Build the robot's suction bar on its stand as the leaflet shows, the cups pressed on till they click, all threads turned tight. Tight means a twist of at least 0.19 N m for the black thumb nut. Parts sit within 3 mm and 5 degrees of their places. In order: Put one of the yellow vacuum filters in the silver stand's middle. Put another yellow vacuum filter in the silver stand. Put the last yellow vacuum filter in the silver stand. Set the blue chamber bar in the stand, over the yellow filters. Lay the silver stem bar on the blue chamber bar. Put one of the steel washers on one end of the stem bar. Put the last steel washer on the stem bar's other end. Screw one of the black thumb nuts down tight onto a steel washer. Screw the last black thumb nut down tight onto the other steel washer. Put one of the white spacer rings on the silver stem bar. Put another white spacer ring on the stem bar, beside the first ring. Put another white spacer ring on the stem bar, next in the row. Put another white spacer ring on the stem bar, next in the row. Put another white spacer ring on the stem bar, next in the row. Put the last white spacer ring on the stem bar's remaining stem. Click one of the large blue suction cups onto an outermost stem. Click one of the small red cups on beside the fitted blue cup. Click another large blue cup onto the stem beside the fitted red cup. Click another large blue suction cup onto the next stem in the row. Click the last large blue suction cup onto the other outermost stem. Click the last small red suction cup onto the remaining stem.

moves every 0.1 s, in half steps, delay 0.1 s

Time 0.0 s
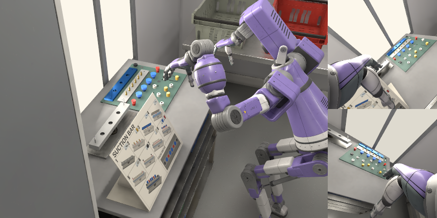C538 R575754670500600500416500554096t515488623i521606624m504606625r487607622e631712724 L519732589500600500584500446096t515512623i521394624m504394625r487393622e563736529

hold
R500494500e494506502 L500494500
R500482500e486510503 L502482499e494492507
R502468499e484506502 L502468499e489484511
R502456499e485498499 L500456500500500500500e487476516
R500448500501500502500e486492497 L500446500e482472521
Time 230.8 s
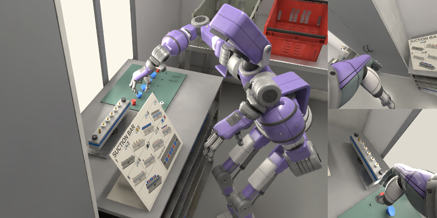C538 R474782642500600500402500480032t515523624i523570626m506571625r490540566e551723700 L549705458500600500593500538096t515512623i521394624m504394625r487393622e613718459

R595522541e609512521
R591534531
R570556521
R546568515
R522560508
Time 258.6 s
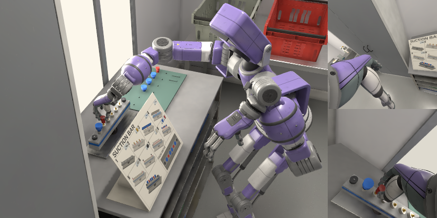C538 R433779583500600499406500534014t514533624i524563625m505562625r490543556e500721636 L549705458500600500593500538096t515512623i521394624m504394625r487393622e612718459

R500510500
R500508500
hold
hold
hold
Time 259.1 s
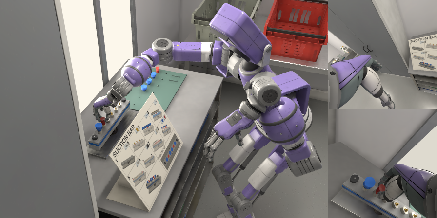C538 R432781582500600499406500534014t514533624i524563625m505562625r490543556e500722636 L549705458500600500593500538096t515512623i521394624m504394625r487393622e612718459

R500502500t503532486i497482493m500486493
R500506500t505538481i497478491m500483491
R500510500t505538480i497477491m500482491
R500512500t505538480
R500514500t506538480
R500518500
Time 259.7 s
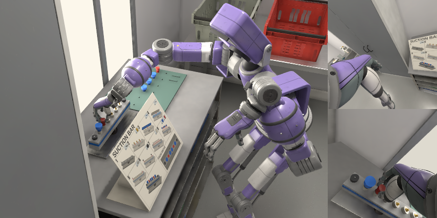C538 R432782582499600499406500534011t511534624i528559625m508562625r490543556e500723636 L549705458500600500593500538096t515512623i521394624m504394625r487393622e612718459

R500522500t510538480i492482492e499502497
R500526500
R499500502t512538480m497481491
Rt511539480i496482492
Ri497479491
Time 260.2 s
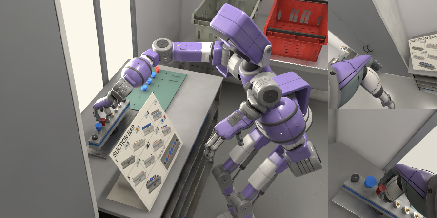C538 R432782582500600499406500534013t510534624i523561625m508562625r490543556e500722635 L549705458500600500593500538096t515512623i521394624m504394625r487393622e612718459

hold
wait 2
R502498501
R502494501
hold
hold
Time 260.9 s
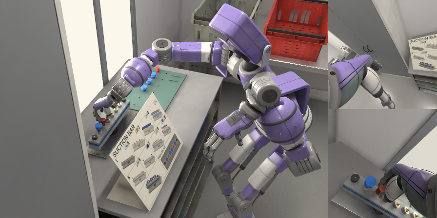C538 R432782582500600499406500534013t510534624i523561625m508562625r490543556e500722635 L549705458500600500593500538096t515512623i521394624m504394625r487393622e612718459

hold
R501496503t504521492i499489496m498490496
R502498501t499500500i500499500m500499500
Rt500499500i500501500m500501500
Rt500499500i499502500m501501500
Rt500499499i499502499m500502499
R500500500t500498500i499502500m500502500
Rt502490500i500508500m500509500r500498504
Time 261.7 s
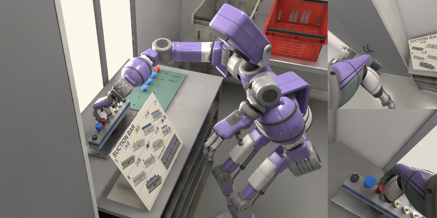C538 R433782582500600499406500534019t509531624i523565625m508565625r490543556e500722636 L549705458500600500593500538096t515512623i521394624m504394625r487393622e612718459

Rt504488501i500511500m499510501r500499505
Rt504491500i501507499m499507500r500499505
R500496500t503496500i501502500m499501500r500499506
R502478501m499499500
R504460508t501500500r500499504
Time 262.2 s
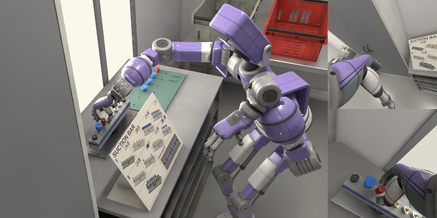C538 R433782582500600499406500534039t514520624i524574625m507574625r490541563e500722636 L549705458500600500593500538096t515512623i521394624m504394625r487393622e612718459

R514456536
R526464569t501497500i500503500m500503500
R535486590t501496500i500504500m500504500
R540502600501500498500
R544514605
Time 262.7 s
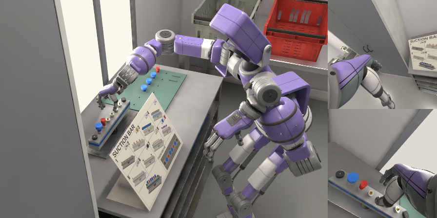C538 R439774597499600499406499534044t515517624i524577626m506577625r490540566e503718650 L549705458500600500593500538096t515512623i521394624m504394625r487393622e612718459

R544514605
R542514604
R542514604501502498500
R542514604e569500584
R542514602
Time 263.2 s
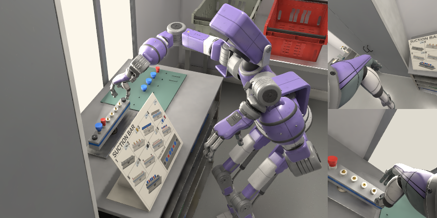C538 R450777625500600500406500535046t515516624i524578626m506577625r490540566e517721676 L549705458500600500593500538096t515512623i521394624m504394625r487393622e612718459

R542514604
R542516604
R542514604
R544514605
R542512602500502500500
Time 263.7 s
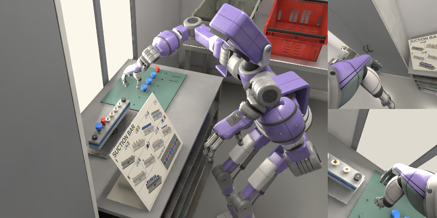C538 R462781653500600500406500535046t515516624i524578626m506577625r490540566e538722694 L549705458500600500593500538096t515512623i521394624m504394625r487393622e612718459

R542514602
R543520603
R539526595e576506520
R532546578
R522564556
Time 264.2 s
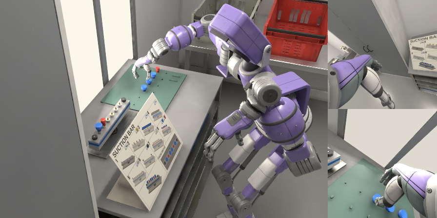C538 R473787680500600500407500536046t515516624i524578626m506577625r490540566e561722703 L549705458500600500593500538096t515512623i521394624m504394625r487393622e612718459

R511556527
R503540509
R500524500
R500514500
hold
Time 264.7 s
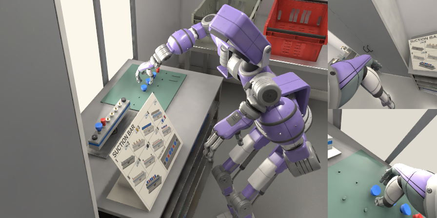C538 R475798685500600500407500536046t515516624i524578626m506577625r490540566e563723703 L549705458500600500593500538096t515512623i521394624m504394625r487393622e612718459

hold
R500500500
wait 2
R494510498
R491518496
R493524495
R497526498t500504501i500497500m500497500
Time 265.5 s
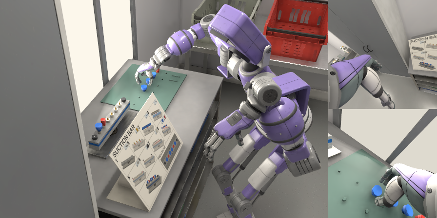C538 R474800685500600500407500536046t515516624i524578626m506577625r490540566e561723703 L549705458500600500593500538096t515512623i521394624m504394625r487393622e612718459

R498526499t500506501i500494500m500495500
R500522500t500505500m500495500
R500512500t500506500i500494500m500495500
Rt500505500i500494500m500495500
Rt500504500i500494500m500495500
